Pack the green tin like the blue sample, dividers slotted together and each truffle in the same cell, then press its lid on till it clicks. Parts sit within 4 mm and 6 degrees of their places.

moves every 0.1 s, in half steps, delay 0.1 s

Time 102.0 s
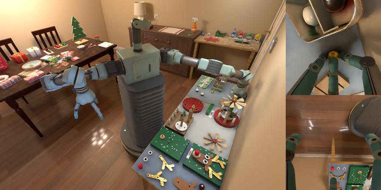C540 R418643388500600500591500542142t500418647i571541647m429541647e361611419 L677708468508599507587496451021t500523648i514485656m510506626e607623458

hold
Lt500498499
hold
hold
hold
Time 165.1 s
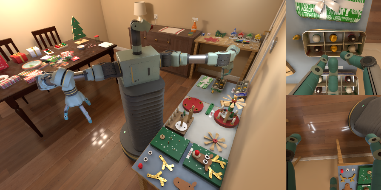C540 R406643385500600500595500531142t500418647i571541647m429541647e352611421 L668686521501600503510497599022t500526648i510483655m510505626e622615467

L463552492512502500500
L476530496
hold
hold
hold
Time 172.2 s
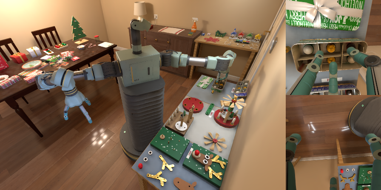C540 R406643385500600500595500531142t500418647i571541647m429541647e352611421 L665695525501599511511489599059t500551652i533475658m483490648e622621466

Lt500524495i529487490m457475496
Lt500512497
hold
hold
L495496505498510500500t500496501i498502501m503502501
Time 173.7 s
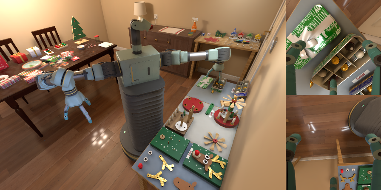C540 R406643385500600500595500531142t500418647i571541647m429541647e352611421 L659695535505600503584494554136t500577647i565462648m435462648e624610476

L476498537499592504500
L476500537499592504500
L476500537499592504500
L476500537499592504500
L478498537501592504500
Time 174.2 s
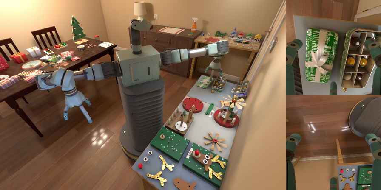C540 R406643385500600500595500531142t500418647i571541647m429541647e352611421 L654695542503600500600497493142t500579647i568460647m432461647e625604486

L479498535501588504500
L481498532502580502500
L484498524502564502500
L487498518502544502500
L492498511502526502500
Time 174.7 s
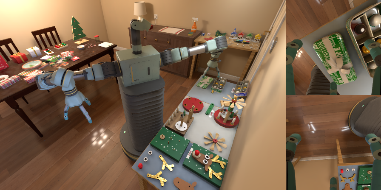C540 R406643385500600500595500531142t500418647i571541647m429541647e352611421 L651696548501600500580499441142t500579647i568460647m432461647e625600495

hold
hold
L498498502
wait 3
L487502494
L473508488
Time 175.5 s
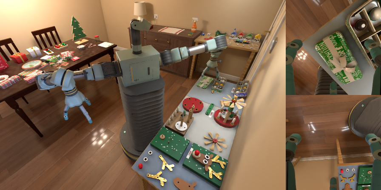C540 R406643385500600500595500531142t500418647i571541647m429541647e352611421 L650696549500600500575500434142t500579647i568460647m432461647e624599496

L453516475
L440526467
L435540464
L440550469
L459552480
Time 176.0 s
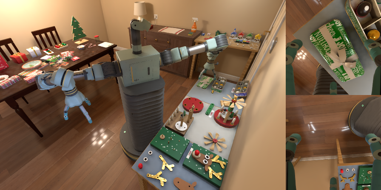C540 R406643385500600500595500531142t500418647i571541647m429541647e352611421 L642700544500600500576500435142t500579647i568460647m432461647e624597493

L477548491
L492538499
L498528502
hold
hold
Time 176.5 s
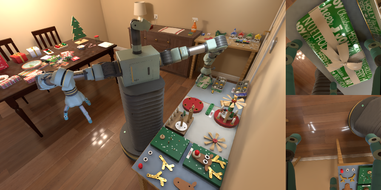C540 R406643385500600500595500531142t500418647i571541647m429541647e352611421 L637709542500600500576500434142t500579647i568460647m432461647e625600495

L500500500498502498500
hold
L498498502
hold
hold
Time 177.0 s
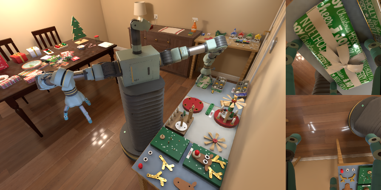C540 R406643385500600500595500531142t500418647i571541647m429541647e352611421 L637710541501600500575499434142t500579647i568460647m432461647e625600496

hold
Lt500491500i493504500m507504500
Lt500487500i490506500m511506500
Lt500489500i491506500m510506500
Lt500496500i498502500m502501500
Lt500500502i498502502m501503502
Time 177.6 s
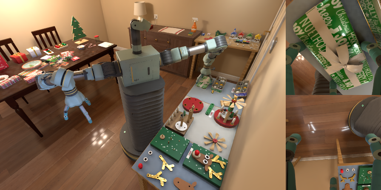C540 R406643385500600500595500531142t500418647i571541647m429541647e352611421 L637710542501600500575499434125t500571646i560464647m440464646e625600496

Lt500496502i494505502m505506502
Li494505502
Lt500491501i494506501m507506501
Lt500490501i496505500
Lt500491501i496506500
Lt500492501i497506500m504506500
hold
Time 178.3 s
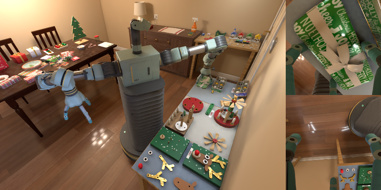C540 R406643385500600500595500531142t500418647i571541647m429541647e352611421 L637710542501600500575499434121t500572647i557466648m443466648e625600496

L500496502
L500482502i498506501m502507501
L500464500
L505440497500498500500
L513424492498498500500i499506500
L537432479496494497500
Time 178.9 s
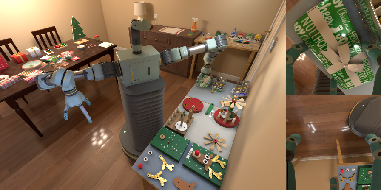C540 R406643385500600500595500531142t500418647i571541647m429541647e352611421 L637706541501600500575499434120t500573647i557467648m443467648e624598494

L562450467492494497500
L581470457491492495500
L589482457489490494500
L590488455489490494500
L585490458489490494500
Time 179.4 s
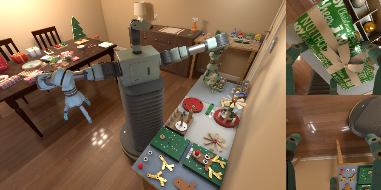C540 R406643385500600500595500531142t500418647i571541647m429541647e352611421 L649697535503600495578495438120t500573646i557467647m443467648e623594489

L568494466
L546498476495496495500m501506500
L524500487496498497500
hold
hold
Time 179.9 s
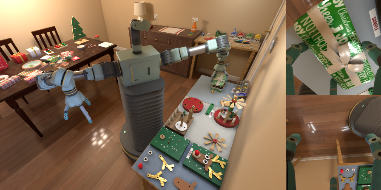C540 R406643385500600500595500531142t500418647i571541647m429541647e352611421 L662696528506599490581489442121t500573646i557467647m443467647e624597488

hold
L498506502
L498516502500500498500
L498524502
L498524500
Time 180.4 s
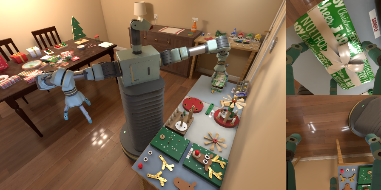C540 R406643385500600500595500531142t500418647i571541647m429541647e352611421 L663698528507599490581489442121t500573646i557467647m443467647e624598489

L496516497
L495506495
L493500493
L493496491
L497496492
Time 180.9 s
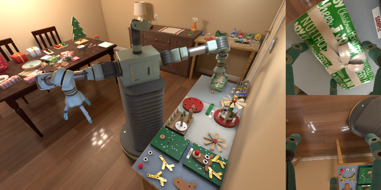C540 R406643385500600500595500531142t500418647i571541647m429541647e352611421 L662701527507599490581488442121t500573646i557467647m443467647e624599489

L503496492
L507498493
L507498493502500502500
L507498495507500505500
L505500495513500508500
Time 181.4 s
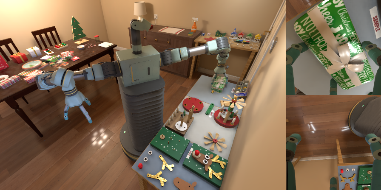C540 R406643385500600500595500531142t500418647i571541647m429541647e352611421 L663701525506599490581489442121t500573646i557467647m443467647e624600488

L503502496515500508500
L500504498515500508500
L498506500
L498508502506500503500
hold
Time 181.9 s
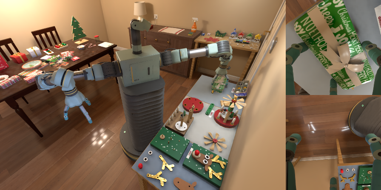C540 R406643384500600500595500531142t500418647i571541647m429541647e352611421 L663702525501600499581499441121t500573646i557467647m443467647e624603483

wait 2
Lt500493501i499504500m501504500
Lt500497500i500501500m500501500
Lt500501500i501500500m499500500
Lt500502500i502499500m498499500
Lt500503500i503498500m497498500
Lt500504500i504498500m496498500
Lt500506500i509495500m491495500
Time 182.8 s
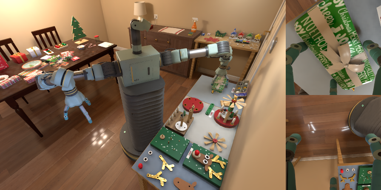C540 R406643385500600500595500531142t500418647i571541647m429541647e352611421 L663703525501600500581499441127t500577646i559465647m441466647e624604483

Lt500503501m492495500
Li506497500
Lt500498501m498499500
Li501500500
Lt500499500
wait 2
L500496502
L500482502
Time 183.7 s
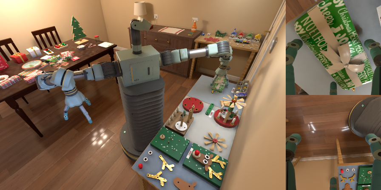C540 R406643385500600500595500531142t500418647i571541647m429541647e352611421 L663703525501600500581499441142t500579647i569461647m431460647e624604482

L502468500
L516460488495500493500
L532462476490500486500
L548472465483500477500
L556480460481500475500
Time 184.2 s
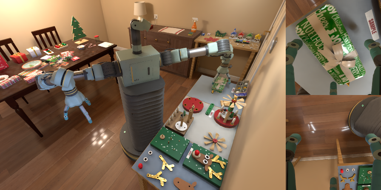C540 R406643385500600500595500531142t500418647i571541647m429541647e352611421 L667697522505600497581494442142t500579647i569461647m431460647e624601482

L547494467483500477500
L534506477488500484500
L516516488
L507522495
L500524500
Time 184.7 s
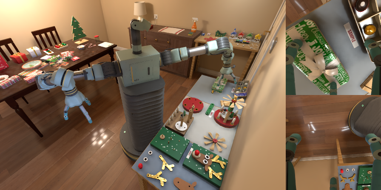C540 R406643385500600500595500531142t500418647i571541647m429541647e352611421 L675698517517598488579479443142t500579647i569461647m431460647e623599485

L498530502
L498538502i499500500
L500542502
L502540502
Li496499501m505500502
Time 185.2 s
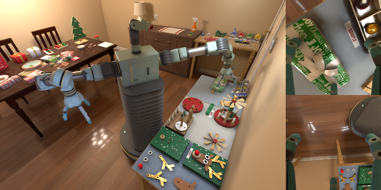C540 R405644384500600500595500531142t500418647i571541647m429541647e352611421 L675699516515598489579481442142t500579647i572461645m426459645e624601485

Lm508502503
L503536507i493500502m511503504
Lm513504505
Li492500503m515504506
L501526506i491500503m517505506
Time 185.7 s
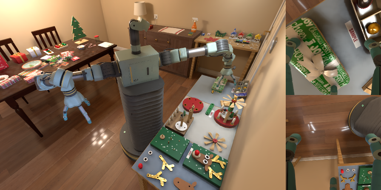C540 R405643384500600500595500531142t500418647i571541647m429541647e352610421 L675699516514599491580483442142t500580647i573460645m423457643e624602484

L501514506i490500504m518506507
L501498506i489500504m520506507
L503482507i488500504m521507507
L492474513496498497500i488500504m521507507
L474478523503500505500i491501503m516506505
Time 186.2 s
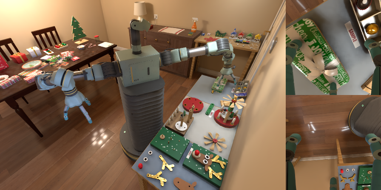C540 R406643385500600500595500532142t500418647i571541647m429541647e352610421 L675698516515598489580481442139t500580647i566460647m435461648e624600484

L455486534512500514500i502501500m503501501
L441500542517500523500i506500498m491497497
L444512540517500523500i507500498m487496497
L457524532513500518500m489497497
L473530520
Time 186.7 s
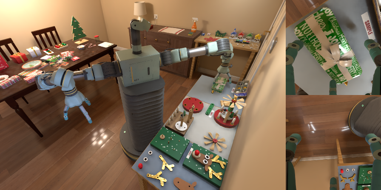C540 R406643385500600500595500531142t500418647i571541647m429541647e352611421 L666697523504600497581495441139t500579647i567460647m435461648e623600482

L486530510
L493524505502498502500
hold
hold
hold
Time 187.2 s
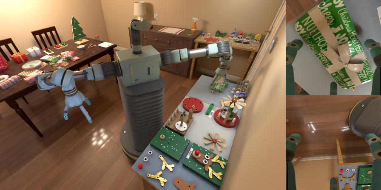C540 R406643385500600500595500531142t500418647i571541647m429541647e352611421 L663703525501600500581500442142t500580647i568460647m431460647e624604483

hold
Lt500491500i494504500m507504500
Lt500488500i491506500m510505500
Lt500489499i491505499m509505499
Lt500504500i498501500m505503500
Lt500500501i499502501m501502501
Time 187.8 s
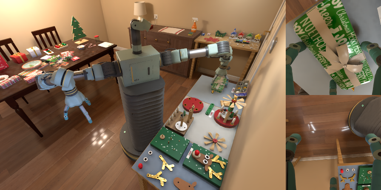C540 R406643385500600500595500531142t500418647i571541647m429541647e352611421 L663703525501600500581500442125t500571646i560464647m440464646e624604482

Lt500495502i495505502m504505502
Lt500491501i491506501m508506501
Lm509505501
Lt500491501
Li496505501m504505501
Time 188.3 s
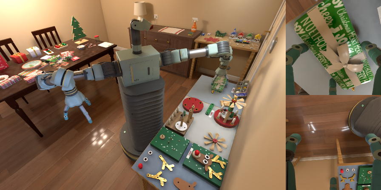C540 R406643385500600500595500531142t500418647i571541647m429541647e352611421 L663703525501600500581500442118t500572647i555466647m445466647e624604482

Li497506501m502506501
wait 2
L498494502
L498490500i498507500m502507500
L498486500
L500486500
L498488502
Li499506501m501506501
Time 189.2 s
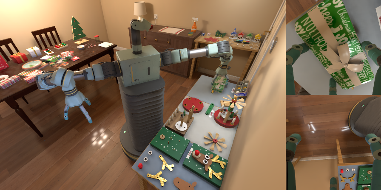C540 R406643385500600500595500531142t500418647i571541647m429541647e352611421 L663702525500600500581500442118t500573647i555467647m445467648e624603482

L497492504
hold
hold
Li500506500m500507500
L498498500
L498502500
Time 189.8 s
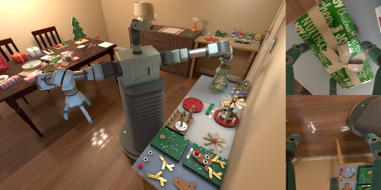C540 R406643385500600500595500531142t500418647i571541647m429541647e352611421 L663701525500600500581500442118t500573646i555467648m445467648e624603482

L498506500
L500508502
L500506502
hold
hold
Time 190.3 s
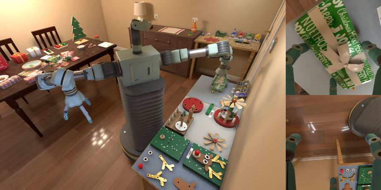C540 R406643385500600500595500531142t500418647i571541647m429541647e352611421 L664703525500600500581500442118t500573646i555467648m445467648e624604482

hold
L498500502t500495501i500504500m500503500
Lt500499500i500501500m500501500
Lt500501500i501499500m499499500
L498498500t500502500i503498500m497499500
Lt500503500i504498500m496498500
Lt500505500i507497500m492496500
Lt500508500i512494500m488494500
Lt500505500i511495499m489495499
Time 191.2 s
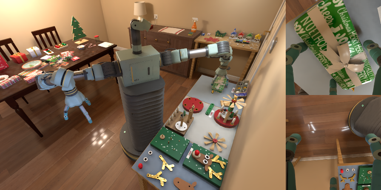C540 R406643385500600500595500531142t500418647i571541647m429541647e352611421 L663703525501600500581500442129t500578646i560464648m440465648e624604483

hold
Lm498499499
Lt500499501
hold
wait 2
Li501500500
